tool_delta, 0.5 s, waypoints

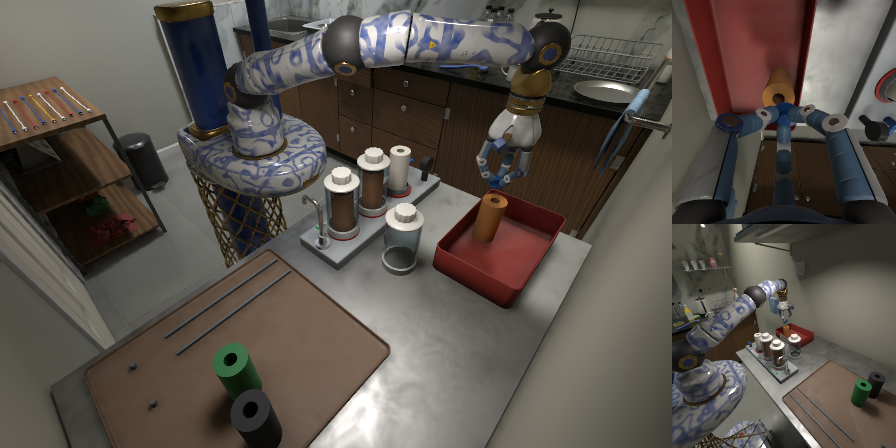R 335 408 589, 1 100 0, -35 0 94, 12, tips 0 -15 147, 12 6 145, -11 6 145. Base. Camera 582, -3 67 74, 100 4 0

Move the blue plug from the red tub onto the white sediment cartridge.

R568621451500501497488t500514493i486492492m513492492 B500500500
